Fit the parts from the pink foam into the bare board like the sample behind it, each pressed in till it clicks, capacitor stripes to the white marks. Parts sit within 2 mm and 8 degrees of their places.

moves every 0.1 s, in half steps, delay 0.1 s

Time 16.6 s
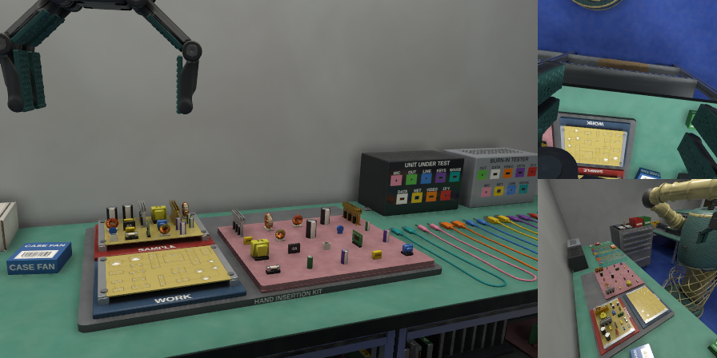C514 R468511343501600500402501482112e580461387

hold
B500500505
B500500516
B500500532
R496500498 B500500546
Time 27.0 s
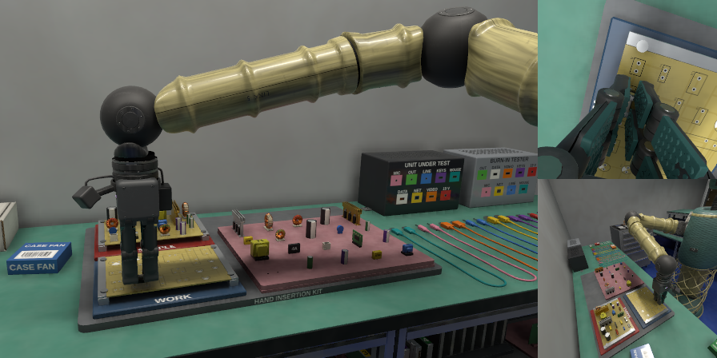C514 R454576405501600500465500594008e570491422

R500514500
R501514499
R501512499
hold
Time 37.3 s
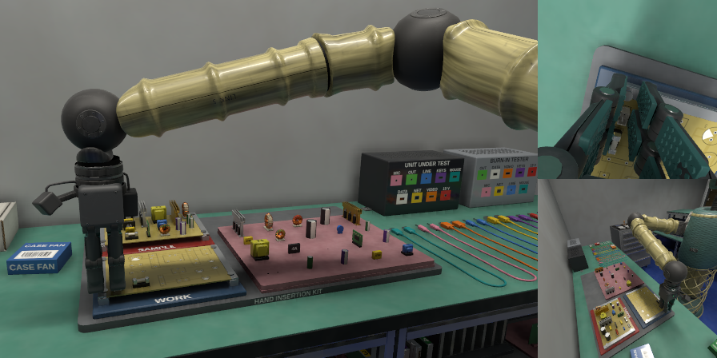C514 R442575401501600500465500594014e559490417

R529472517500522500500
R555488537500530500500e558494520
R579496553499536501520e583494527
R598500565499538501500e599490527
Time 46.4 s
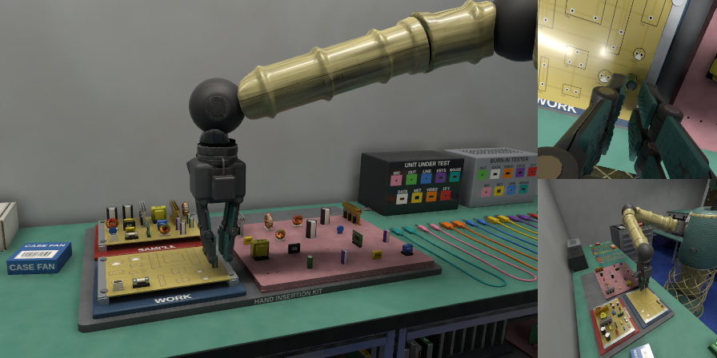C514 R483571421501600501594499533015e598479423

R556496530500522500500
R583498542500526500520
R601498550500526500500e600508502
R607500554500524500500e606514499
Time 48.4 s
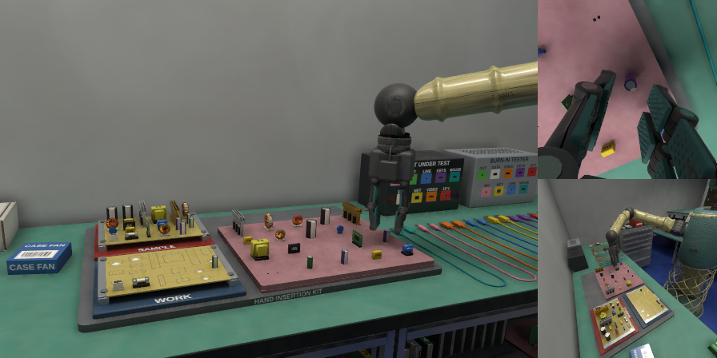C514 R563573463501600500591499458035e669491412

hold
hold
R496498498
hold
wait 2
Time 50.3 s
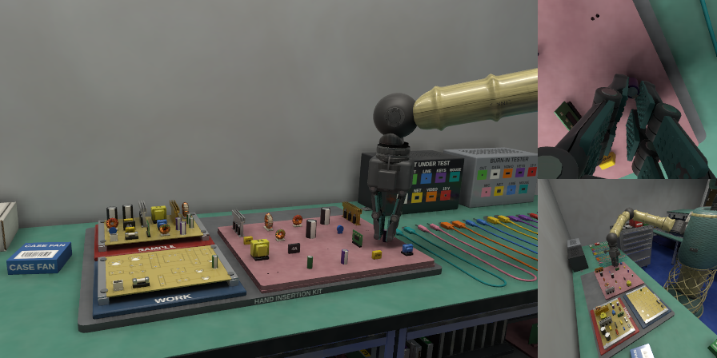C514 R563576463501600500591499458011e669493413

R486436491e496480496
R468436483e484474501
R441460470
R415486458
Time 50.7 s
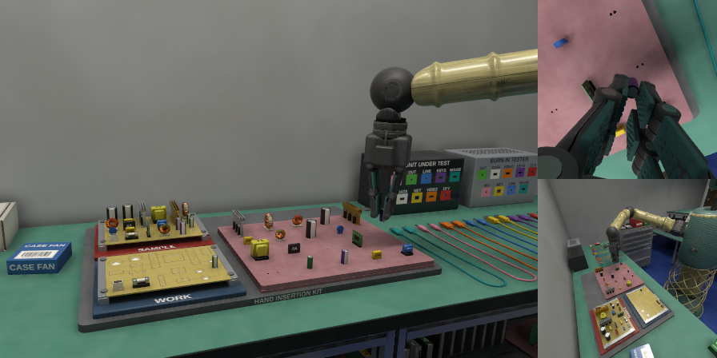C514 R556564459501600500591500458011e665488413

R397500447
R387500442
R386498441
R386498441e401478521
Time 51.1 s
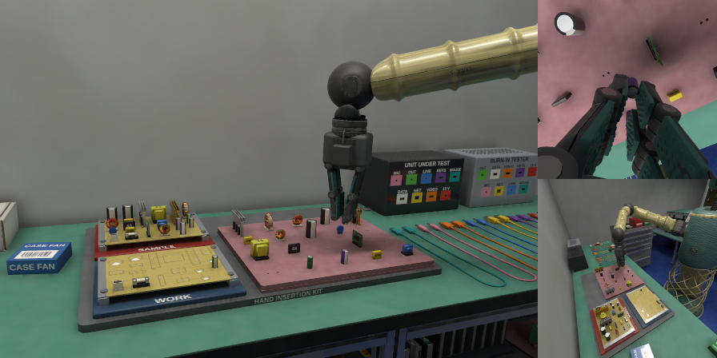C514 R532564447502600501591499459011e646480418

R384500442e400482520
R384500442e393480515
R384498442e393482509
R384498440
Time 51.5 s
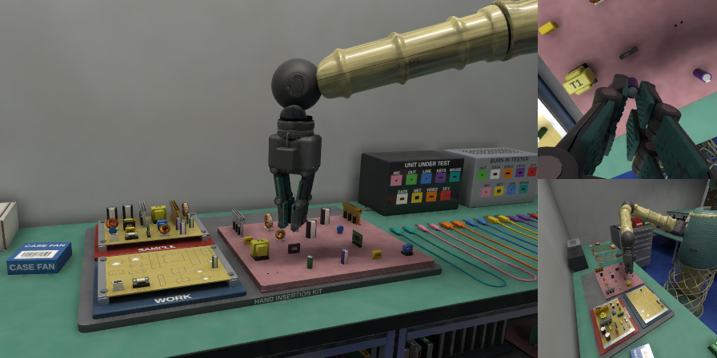C514 R507564435502600500591499458011e622475421

R386500441
R387500443
R394500447
R405502453
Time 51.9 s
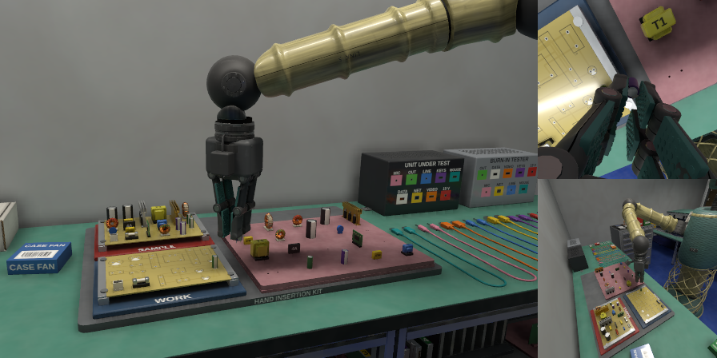C514 R483564422502600501591499459011e598472420

R433518466
R461536481
R485538492e481522506
R496530498e494522508
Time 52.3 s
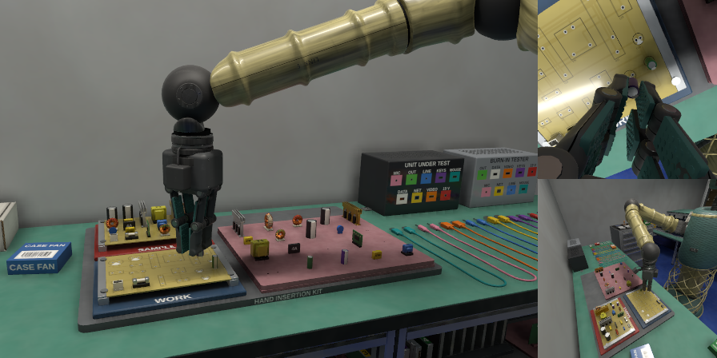C514 R472570417501600501591499458011e586474420

R500518500e500512506
hold
hold
hold
hold
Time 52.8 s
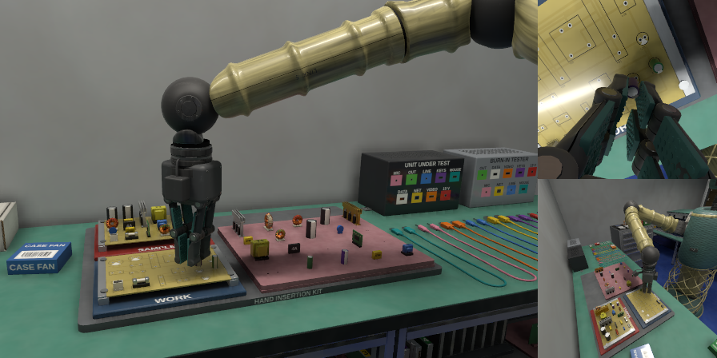C514 R472573417501600501591500459011e586476420

hold
R501500499
R503500500
hold
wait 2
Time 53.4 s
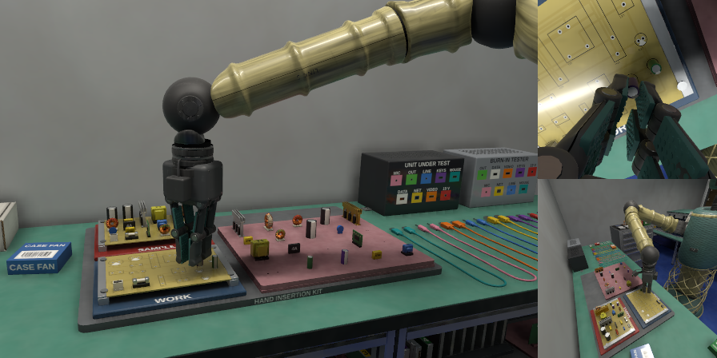C514 R473573417501600501591500459011e586476421

R499502499
R499506499
R499510499
R500512500
R501514499
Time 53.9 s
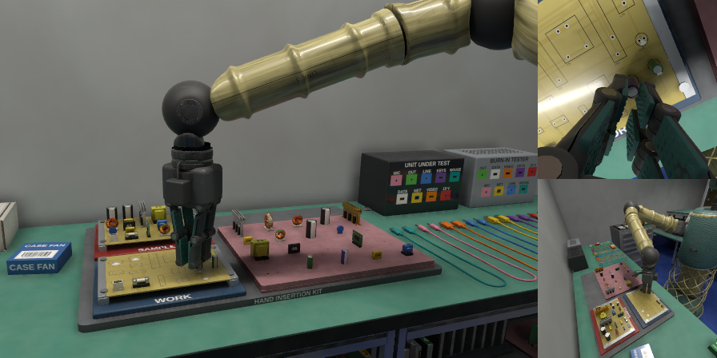C514 R472574417501600501591500458011e586477421

R501514499
R500512500
hold
hold
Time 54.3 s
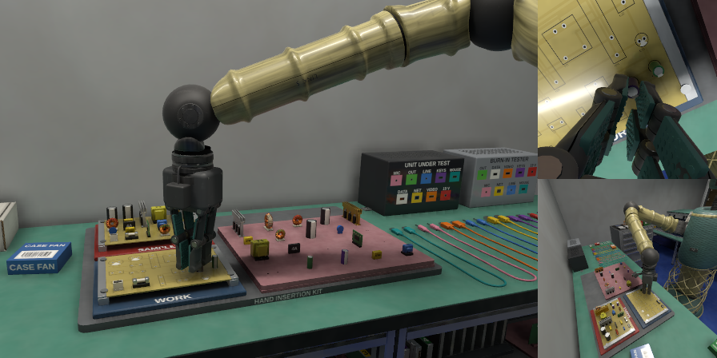C514 R473575417501600501591500458011e586477421

R500504500
R500500500499500499510
R499500499499500499506
hold
hold
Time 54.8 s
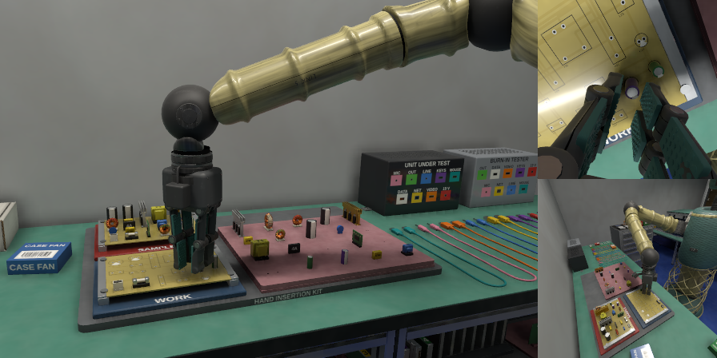C514 R472575417502600500591499458017e585477421

R500496500
R500482500
R501470499500498500500
R506474500501494501500
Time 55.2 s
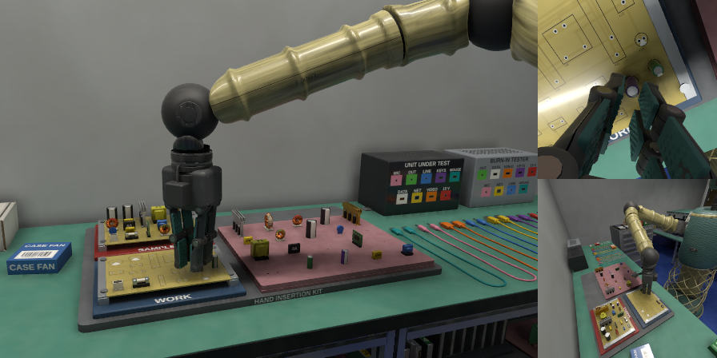C514 R472573417501600500591499459017e586476420

R514488504500490500500
R539498511500480500500
R567500518500470500517
R599498524500466500500
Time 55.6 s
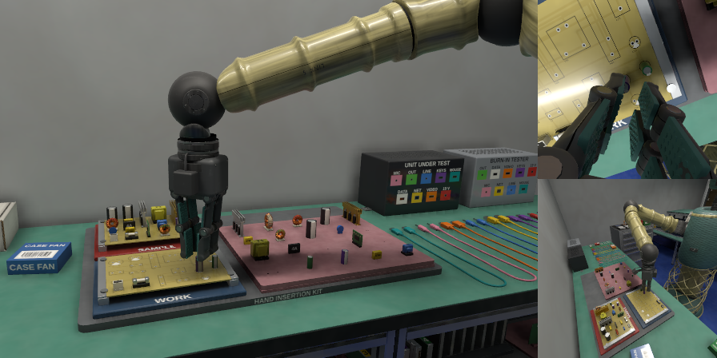C514 R478571419501600501595499470017e595475422

R619500528500466500500
R626500533500468500500e631520506
R628500533499468499500e635526501
R630500532499466499500e634526494
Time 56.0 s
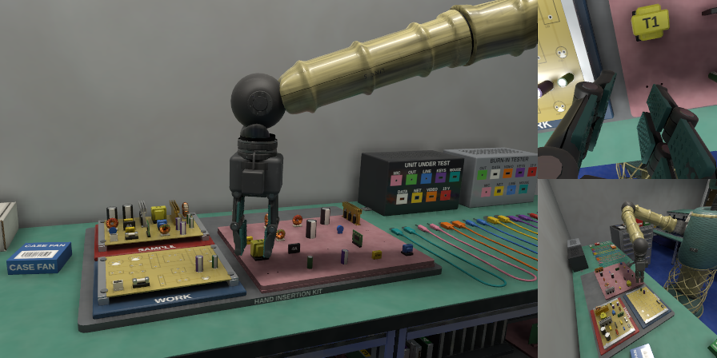C514 R504570425500600501600500495034e623479423

R627498531499466499500e630526486
R616498528499466499500e617530481
R603500526500466497500
R573500518500470497500
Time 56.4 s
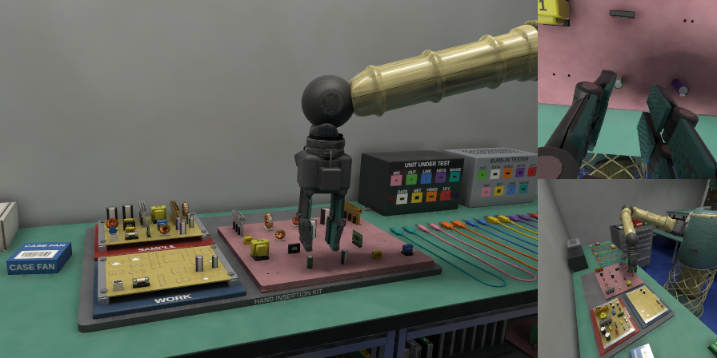C514 R531570432500600500598500521034e650486419

R543502510500476497500
R518510505501486499500
R504516502
hold
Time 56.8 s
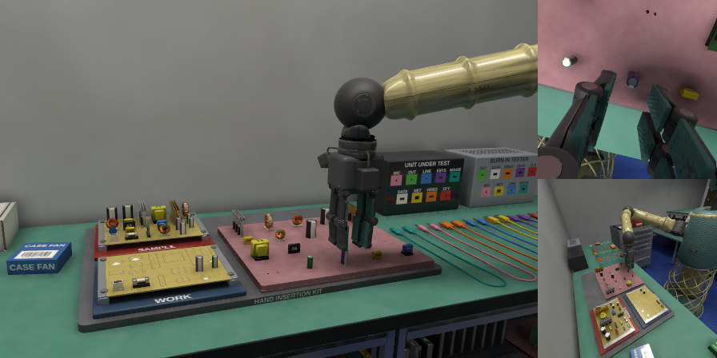C514 R539572434501600501594499535034e656488418

hold
R499500499
hold
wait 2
R497498500
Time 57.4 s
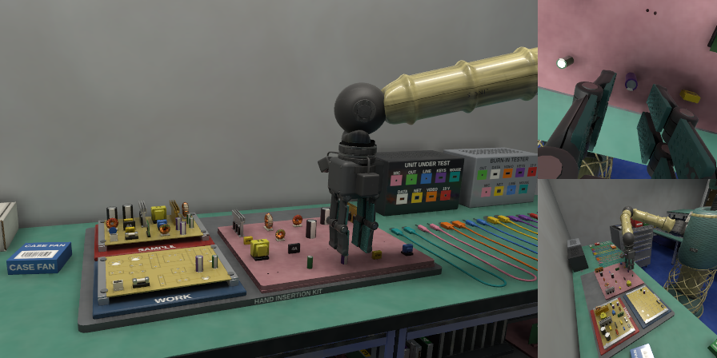C514 R539573434501600501594499535034e655488418

hold
R499500499
hold
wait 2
R499516499500500500496
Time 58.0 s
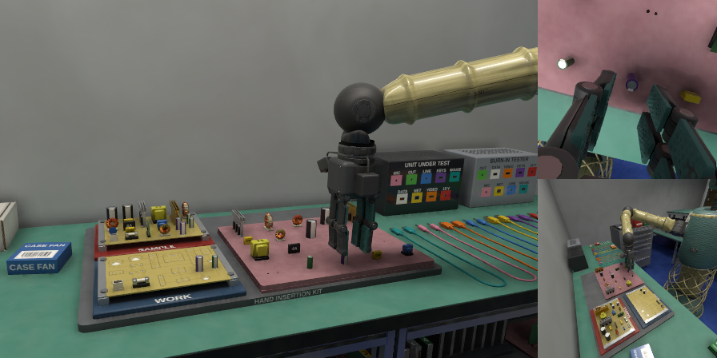C514 R539573434501600501594499535034e655488418

R499532499500500500487
R500526500
R500508500
hold
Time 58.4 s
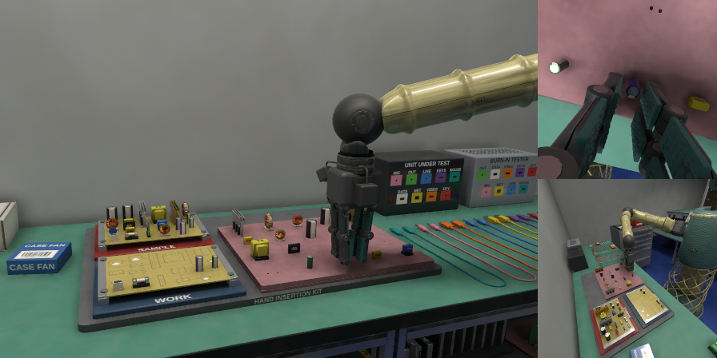C514 R539578434501600501594499535021e654489419

R499498499500500500479
hold
hold
hold
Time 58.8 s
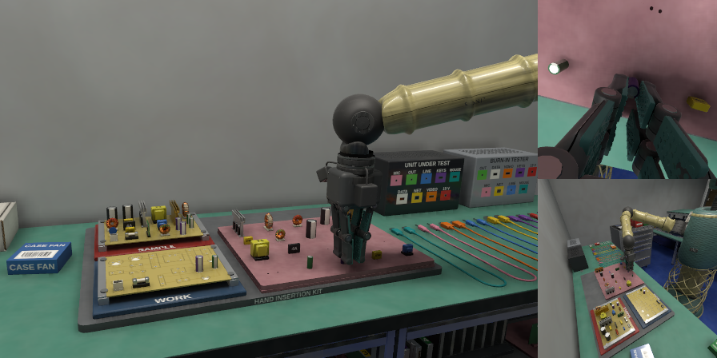C514 R539578434501600500594499535011e654489419

hold
hold
R500478500
R497456497
R485454492
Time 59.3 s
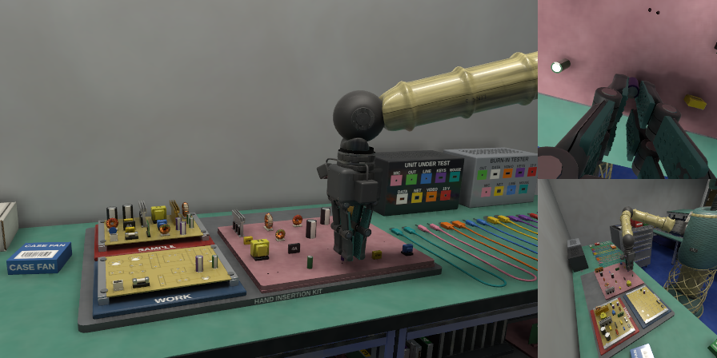C514 R539573434501600501594499535011e655488418

R468466485
R438482478e444484515
R413494468
R396502459
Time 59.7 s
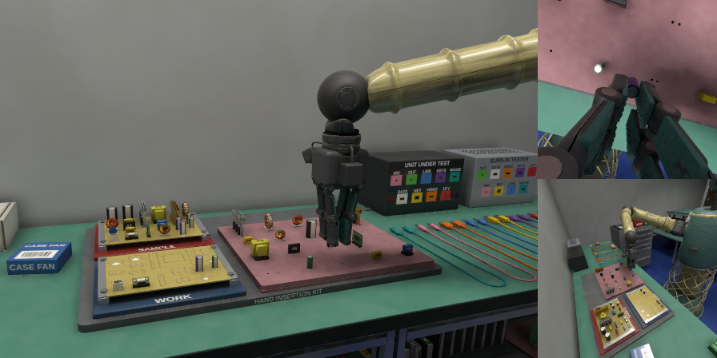C514 R527569429501600500594499535011e643483421

R387500454
R384498454
R384500454e382488509
R385500455e384494505
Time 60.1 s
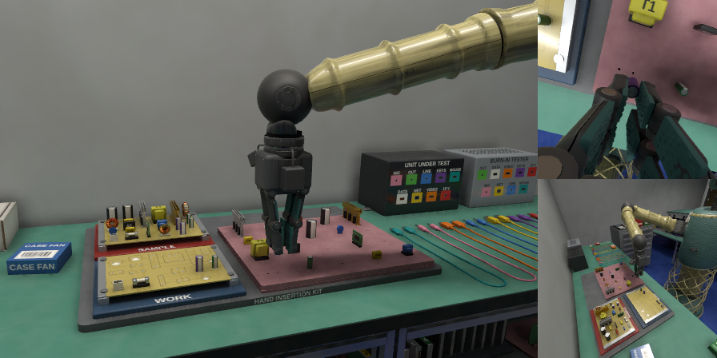C514 R502569419502600501594498535011e617478423

R388500455
R406502463
R429508472
R458516483
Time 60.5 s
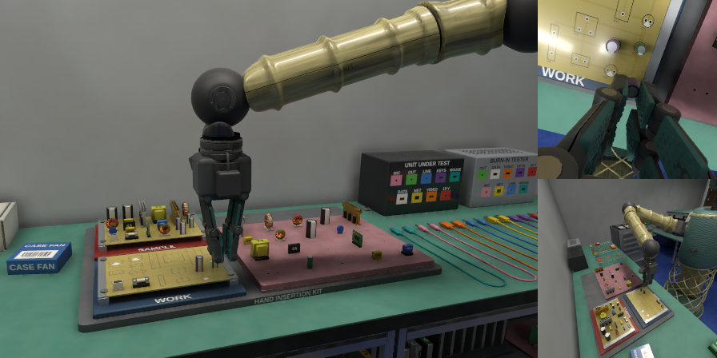C514 R481570411502600501594498535011e596477422

R483520493
R496514498
R500506500500498500500
R500500500
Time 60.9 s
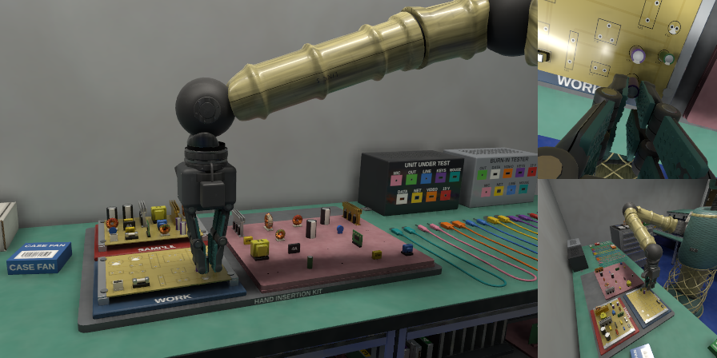C514 R479573410501600501594499535011e593479423

R500500500500500500500
hold
R500502500
R499506499
R499510499
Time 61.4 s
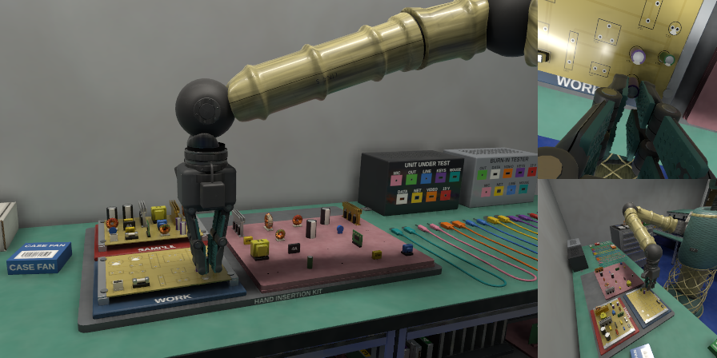C514 R479573410501600501594499535011e592479423

R501512499
R501514499
R500518500
R500518500
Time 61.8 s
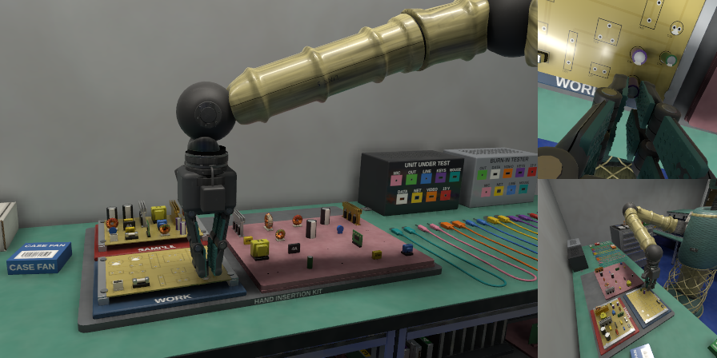C514 R479574410500600502594499535011e592479423

hold
hold
R500506500
R500498500
R500496500
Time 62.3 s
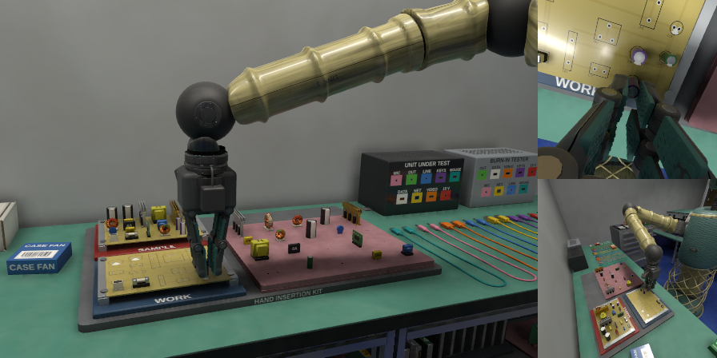C514 R479574410501600501594499535011e592479423

R501498499
R501504499
R501510499
R500514500
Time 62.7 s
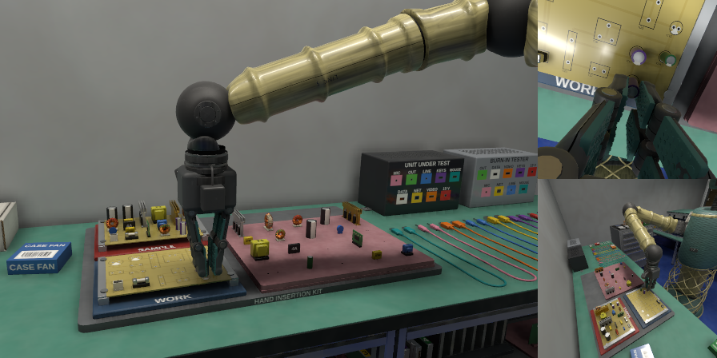C514 R479574410501600501594499535011e593479423

R500516500
hold
hold
hold
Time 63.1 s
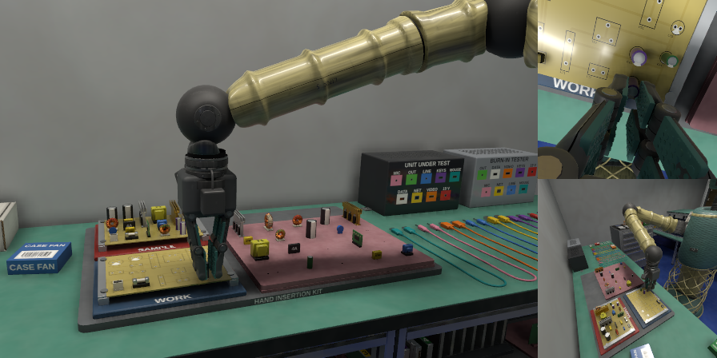C514 R479575410501600501594499535011e592479423

hold
R500504500
R500500500499500499510
R500500500499500499506
hold
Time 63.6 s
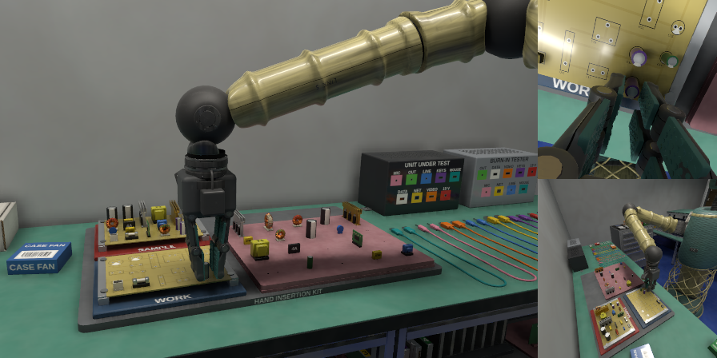C514 R479575411501600501594499535017e592480423

hold
R501496499
R500480500
R503466500
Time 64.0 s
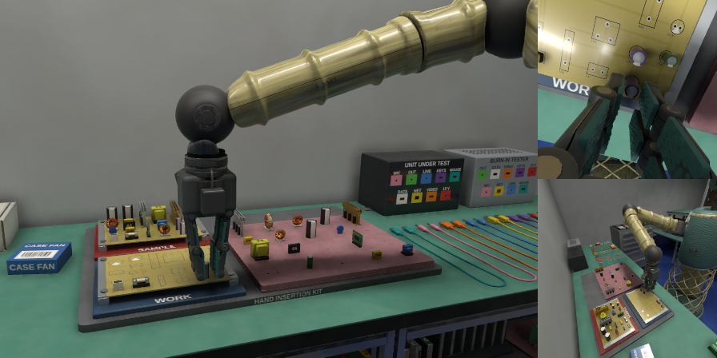C514 R479574411501600500594499535017e592479423

R514472504
R531486510500500500517e537502505
R555496523
R580500533
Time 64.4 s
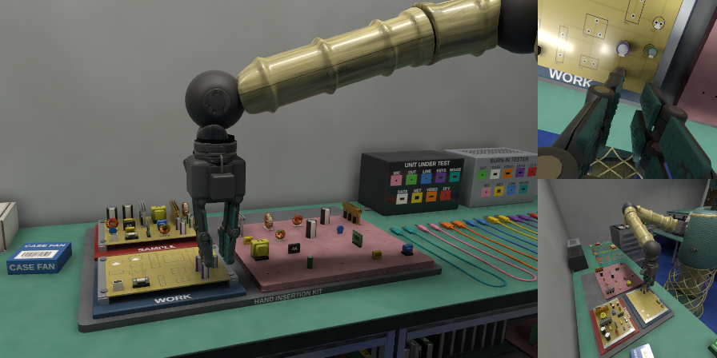C514 R486570413501600501594499535035e601478423

R594498537
R601498538
R600500540
R597502540
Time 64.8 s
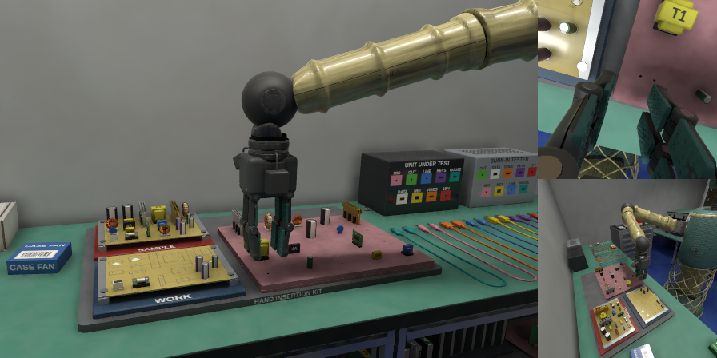C514 R507570422501600500594499535034e623479423

R585504532e588522494
R566508527
R540518515
R517522507
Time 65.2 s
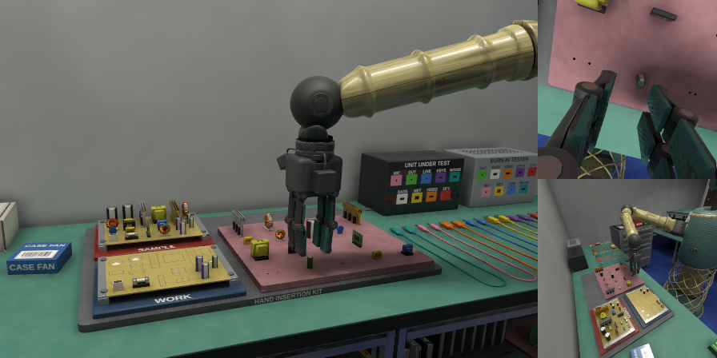C514 R522572428501600500594499535034e638484422

R503516500
hold
hold
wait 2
R499518499500500500494
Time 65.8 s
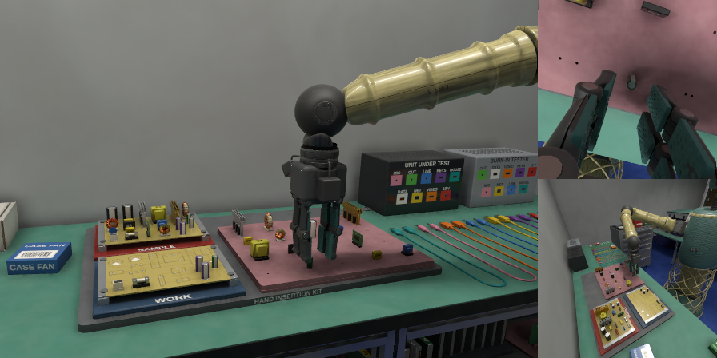C514 R523574428501600500594499535034e638484422

R500532500500500500485
R500526500
hold
R499500499
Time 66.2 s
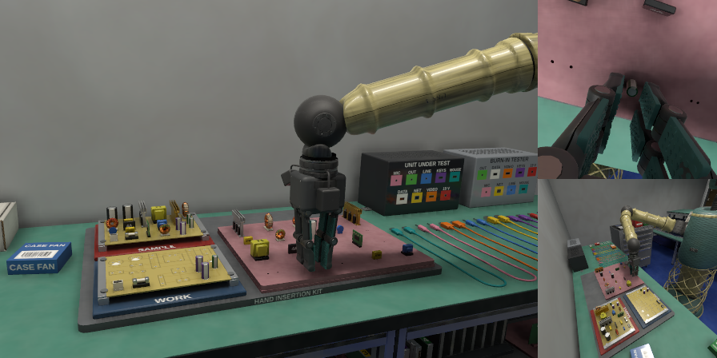C514 R523579428501600500594499535019e637486423

R499500499500500500481
hold
R500500500
hold
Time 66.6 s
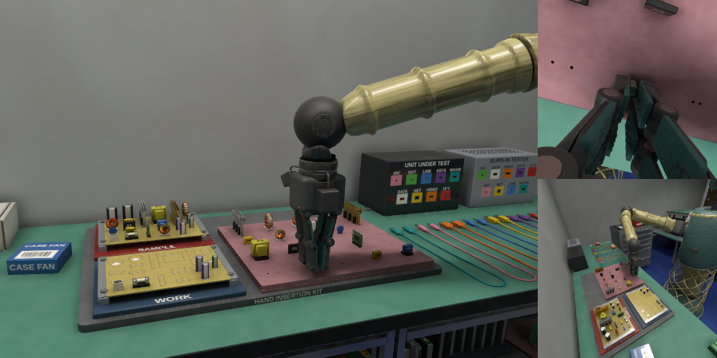C514 R523579428501600500594499535009e637486423

hold
hold
R499478499
R497460500500498500500
R487460501500488500500
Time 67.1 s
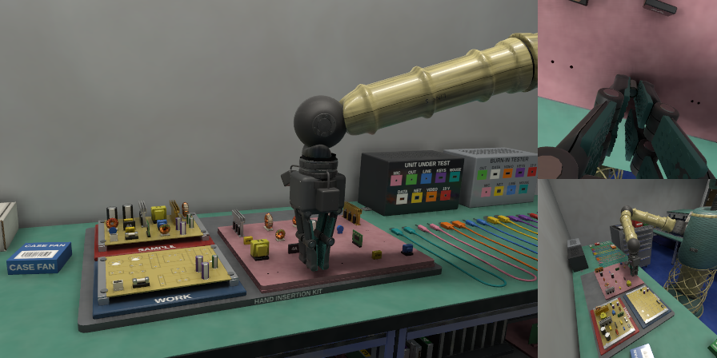C514 R523576428501600500594499535009e638484422

R473474503500470500500
R460488506500444500500
R454498506500420500500
R453500504501406501500e458518513
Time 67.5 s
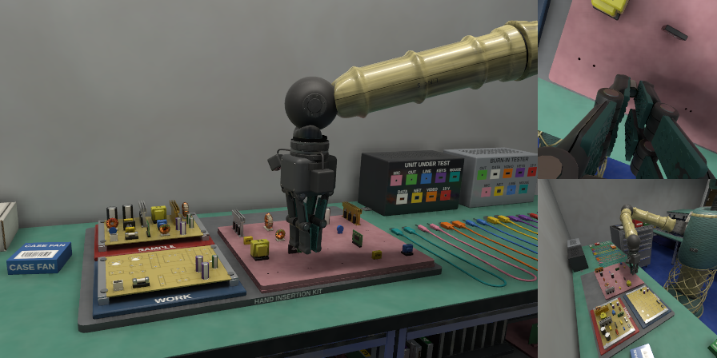C514 R516571429501600500578499563009e631484423

R453500504501398501500e461522513
R452500506500396500500e458522513
R452500506500396500500
R452500506500396500500
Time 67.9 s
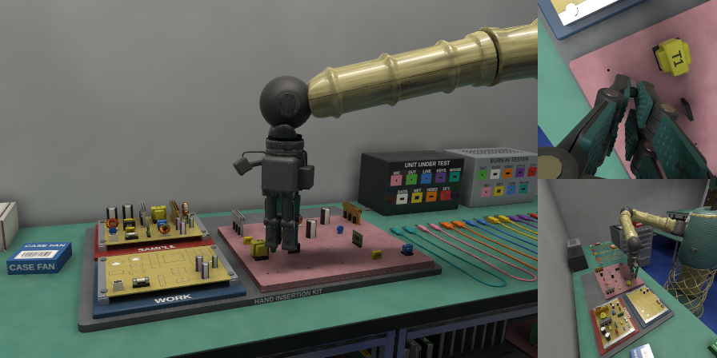C514 R506571430501600500512500599009e622488426

R454498506501398501500
R456500505500400500500
R454500506500402500500
R453502504499400501500
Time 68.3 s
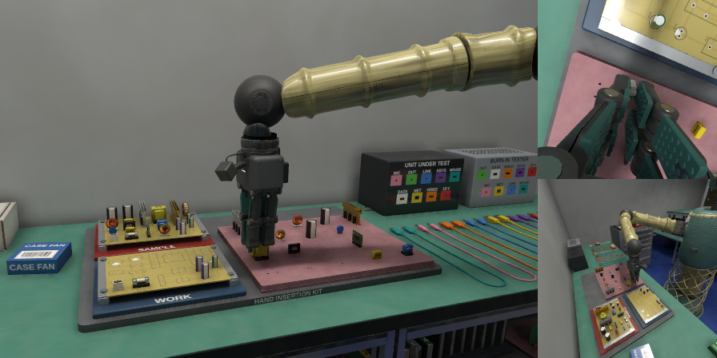C514 R496571432501600500440501580009e612491428

R456500505500400503500e463524506
R456500505501402501500e460526506
R454500506501402501500
R454500506500410500500
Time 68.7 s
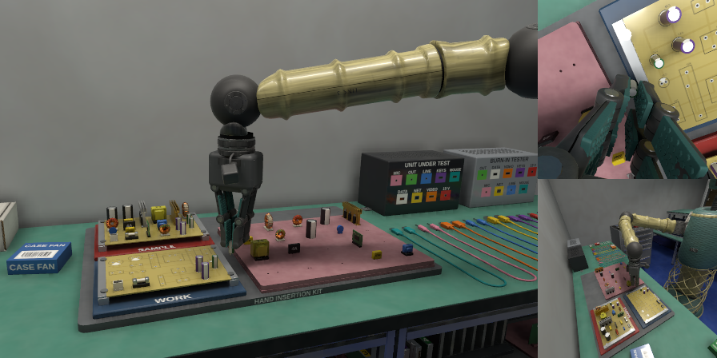C514 R486571433501600500402501517009e603496429

R454498506500422500500
R463500504501446501500
R477502502501470501500
R490506501
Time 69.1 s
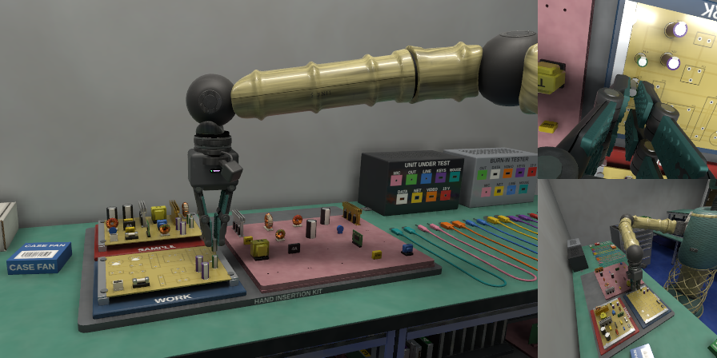C514 R477571434501600500405501468009e596498429

R497514500
R500514500500500500500
hold
hold
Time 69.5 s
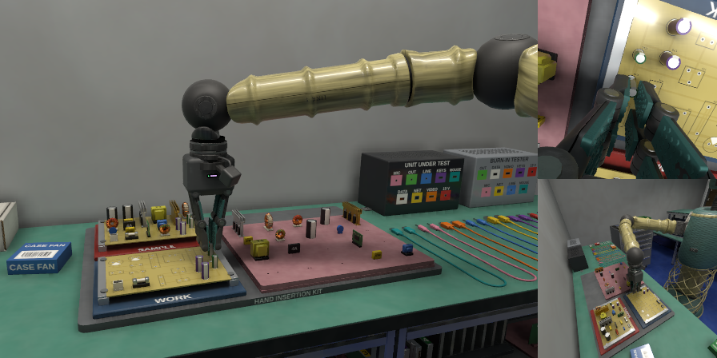C514 R476574434501600500406500465009e595499429

hold
hold
R501504499
R501506499
R500510500
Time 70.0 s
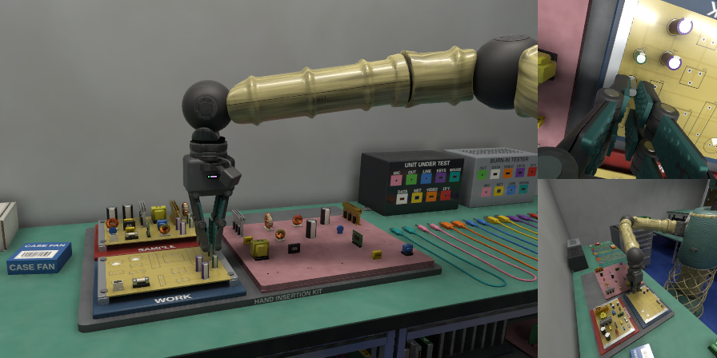C514 R476574434501600500406501465009e596499429

R500512500
R500514500
R500514500
R500512500
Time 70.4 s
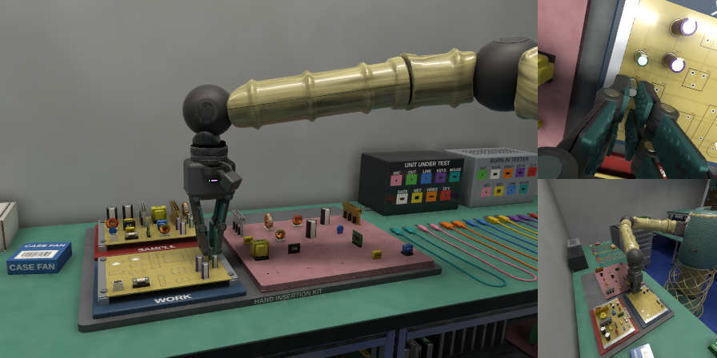C514 R476576434501600499406500465008e595500429

hold
hold
R500504500
R500500500501500499510
R500500500501500499506
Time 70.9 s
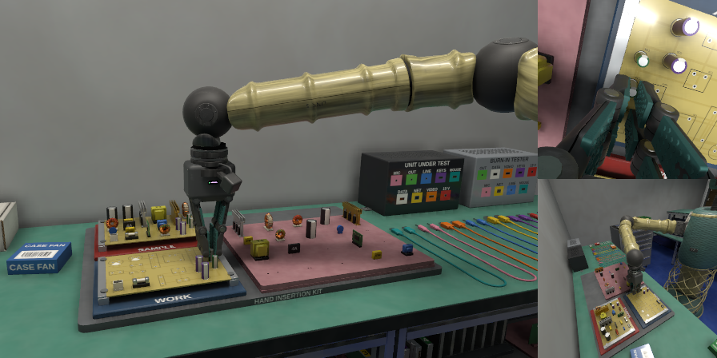C514 R476576434501600499406500465009e595500429

hold
R499498499
R499496499
R499480499
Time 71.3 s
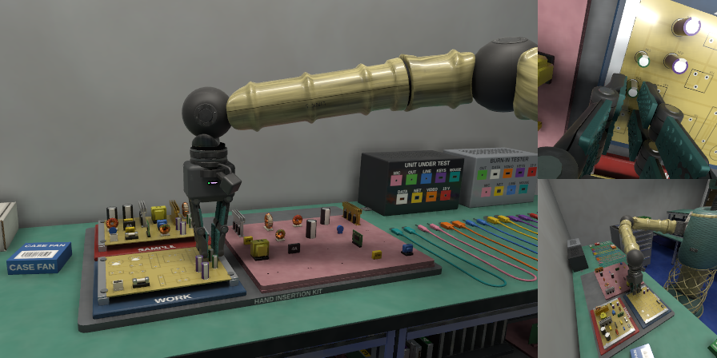C514 R476576434501600500406501465015e595500429

R503466500
R515470502
R532486503
R563496511
